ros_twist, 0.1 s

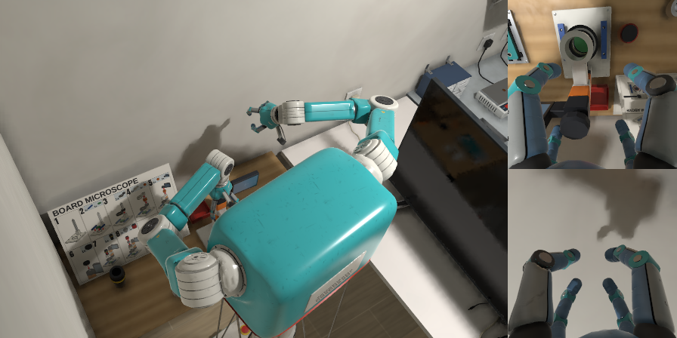R 490 -286 1170, 71 0 -70, 56 60 57, 44, tips 0 -29 123, 29 0 123, 0 29 123, -29 0 123. L 377 -39 1008, 0 -2 -100, -55 83 -2, 109, tips 0 56 123, 55 0 123, 0 -67 121, -55 0 123. Base. Camera -352 557 2414, 43 -44 -79, -64 -77 8

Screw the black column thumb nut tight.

right_twist: {linear: {x: -0.004, y: 0.000, z: 0.002}, angular: {x: 0.00, y: 0.00, z: 0.00}}
right_gripper: {position: 0.044}
right_thumb: {thumb_x: 0.000, thumb_y: 0.000, thumb_z: 0.000}
right_index: {index_x: 0.000, index_y: 0.000, index_z: 0.000}
right_middle: {middle_x: 0.000, middle_y: 0.000, middle_z: 0.000}
right_ring: {ring_x: 0.000, ring_y: 0.000, ring_z: 0.000}
left_twist: {linear: {x: -0.086, y: 0.043, z: 0.001}, angular: {x: 0.00, y: 0.00, z: 0.00}}
left_gripper: {position: 0.095}
left_thumb: {thumb_x: 0.000, thumb_y: 0.000, thumb_z: 0.000}
left_index: {index_x: 0.000, index_y: 0.000, index_z: 0.000}
left_middle: {middle_x: 0.000, middle_y: 0.019, middle_z: 0.001}
left_ring: {ring_x: 0.000, ring_y: 0.000, ring_z: 0.000}
cmd_vel: {linear: {x: 0.000, y: 0.000}, angular: {z: 0.00}}
